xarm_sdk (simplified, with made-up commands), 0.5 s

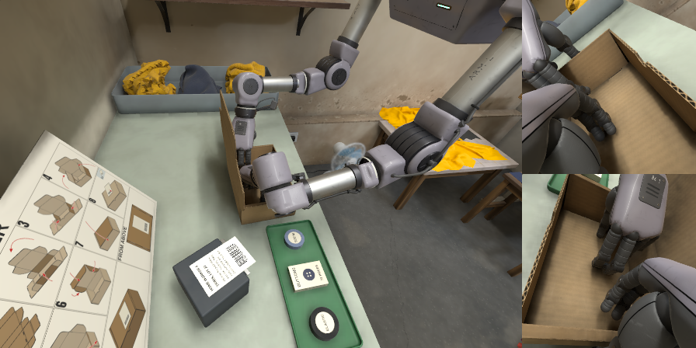R 474 -40 45, -12 -17 -98, 42 88 -21, 40, tips 15 19 124, 23 74 125, 5 74 125, -11 40 58, -27 38 59. L 475 95 17, 1 0 -100, -3 100 0, 54, tips 15 -11 124, 23 -79 125, 5 -81 125, -11 -41 65, -27 -38 58. Base. Camera 629 547 566, -23 -67 -70, -96 26 7
right.set_servo_cartesian([474.3, -40.0, 44.8, -168.1, -2.0, 153.9])
right.set_gripper_position(352)
right.move_thumb(14.7, 19.5, 124.5)
right.move_index(22.9, 74.2, 125.4)
right.move_middle(5.0, 74.2, 125.4)
right.move_ring(-11.4, 39.6, 57.7)
right.move_little(-27.1, 37.7, 59.1)
left.set_servo_cartesian([475.4, 94.7, 16.7, -180.0, 0.7, -178.2])
left.set_gripper_position(479)
left.move_thumb(15.3, -10.8, 123.9)
left.move_index(23.4, -78.8, 124.6)
left.move_middle(5.0, -81.1, 124.7)
left.move_ring(-11.4, -40.5, 65.0)
left.move_little(-27.1, -37.9, 58.0)
base.move(0.0, 0.0, 0.0)

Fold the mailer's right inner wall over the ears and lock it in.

right.set_servo_cartesian([465.4, -47.1, 27.3, -170.9, -1.4, 154.4])
right.set_gripper_position(354)
right.move_thumb(14.7, 19.6, 124.4)
right.move_index(23.0, 74.8, 124.8)
right.move_middle(5.0, 74.4, 125.4)
right.move_ring(-11.4, 40.6, 70.5)
right.move_little(-27.5, 38.2, 58.3)
left.set_servo_cartesian([464.6, 94.6, 0.0, -179.9, -0.1, -178.4])
left.set_gripper_position(461)
left.move_thumb(15.1, -14.0, 124.5)
left.move_index(23.3, -80.8, 125.0)
left.move_middle(5.0, -80.8, 125.6)
left.move_ring(-11.4, -40.5, 65.1)
left.move_little(-27.1, -37.9, 58.1)
base.move(0.1, -0.1, 0.0)
